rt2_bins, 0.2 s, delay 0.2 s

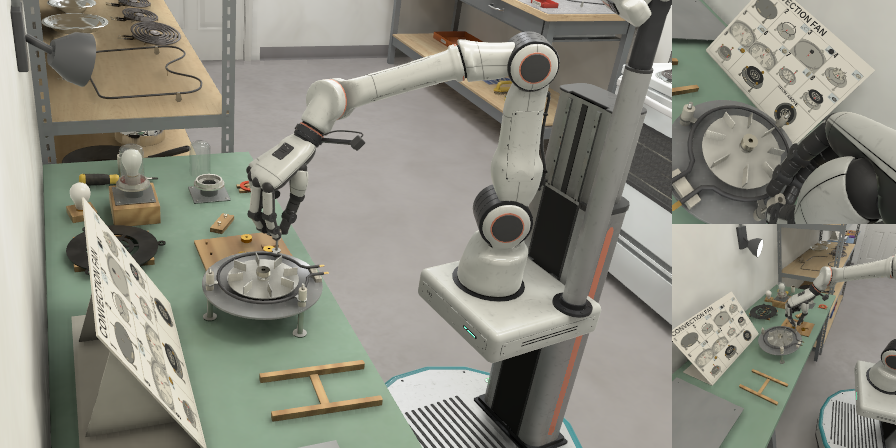R 552 -137 138, 2 3 -100, 98 19 3, 4, tips 21 53 177, 33 79 178, 9 78 178, -14 60 79, -31 60 72. Base. Camera 1146 1112 919, -44 -76 -48, -88 47 8

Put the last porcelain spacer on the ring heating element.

0 128 128 118 128 128 128 255 128 128 128 128 128 128 128 128 128 128 128 128 128 128 128 128 128 128
